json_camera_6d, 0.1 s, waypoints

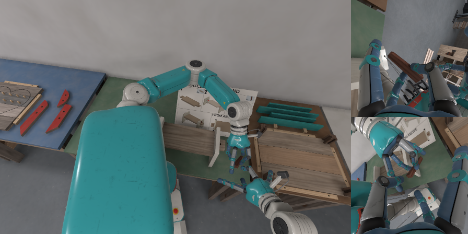R 244 208 582, -14 -25 96, 9 96 26, 34, tips 0 -24 123, 97 0 108, 0 23 123, -92 0 112. L 254 181 660, 8 96 27, 80 10 -60, 11, tips 0 12 122, 76 0 122, 0 -12 122, -75 0 122. Base. Camera 878, 2 -57 -82
{"right": {"position": [0.244, 0.208, 0.582], "rotation": [0.986, -0.125, 0.109, 0.093, 0.961, 0.259], "gripper": 0.034, "thumb": [0.000, -0.024, 0.123], "index": [0.097, 0.000, 0.108], "middle": [0.000, 0.023, 0.123], "ring": [-0.092, 0.000, 0.112]}, "left": {"position": [0.254, 0.181, 0.660], "rotation": [0.598, -0.262, 0.757, 0.797, 0.099, -0.595], "gripper": 0.011, "thumb": [0.000, 0.012, 0.122], "index": [0.076, 0.000, 0.122], "middle": [0.000, -0.012, 0.122], "ring": [-0.075, 0.000, 0.122]}, "base": [0.000, 0.000, 0.000]}

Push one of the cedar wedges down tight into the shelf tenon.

{"right": {"position": [0.243, 0.208, 0.582], "rotation": [0.987, -0.123, 0.106, 0.092, 0.961, 0.260], "gripper": 0.034, "thumb": [0.000, -0.024, 0.123], "index": [0.097, 0.000, 0.108], "middle": [0.000, 0.024, 0.123], "ring": [-0.096, 0.000, 0.108]}, "left": {"position": [0.253, 0.181, 0.659], "rotation": [0.598, -0.262, 0.757, 0.797, 0.099, -0.595], "gripper": 0.000, "thumb": [0.000, -0.010, 0.106], "index": [0.076, 0.000, 0.122], "middle": [0.000, 0.018, 0.098], "ring": [-0.075, 0.000, 0.122]}, "base": [-0.005, -0.006, 0.119]}
